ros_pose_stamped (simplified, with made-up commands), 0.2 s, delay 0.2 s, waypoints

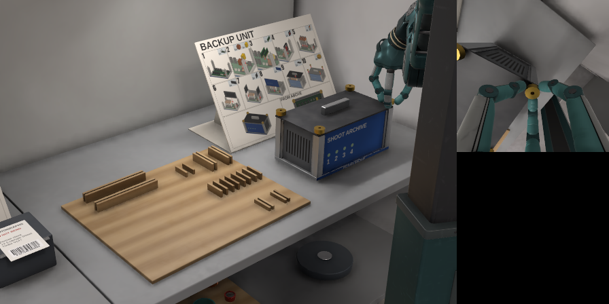R 541 -142 143, -1 -1 -100, -88 -48 1, 26, tips 0 -23 151, 18 10 152, -17 10 152. Base. Camera -926 557 816, 87 -17 -46, -19 -98 -1
pose: {position: {x: 0.5409, y: -0.1418, z: 0.1431}, orientation: {x: 0.860, y: -0.511, z: -0.001, w: 0.006}}
gripper: {position: 0.0255}
thumb: {thumb_x: 0.0000, thumb_y: -0.0226, thumb_z: 0.1515}
index: {index_x: 0.0178, index_y: 0.0103, index_z: 0.1518}
middle: {middle_x: -0.0173, middle_y: 0.0100, middle_z: 0.1518}
base: {forward: 0.0000, left: 0.0000, turn_left: 0.000}

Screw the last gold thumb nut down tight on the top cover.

pose: {position: {x: 0.5412, y: -0.1414, z: 0.1440}, orientation: {x: 0.963, y: -0.271, z: -0.001, w: 0.000}}
gripper: {position: 0.0267}
thumb: {thumb_x: 0.0000, thumb_y: -0.0246, thumb_z: 0.1525}
index: {index_x: 0.0188, index_y: 0.0103, index_z: 0.1528}
middle: {middle_x: -0.0183, middle_y: 0.0110, middle_z: 0.1528}
base: {forward: 0.0000, left: 0.0000, turn_left: -0.001}
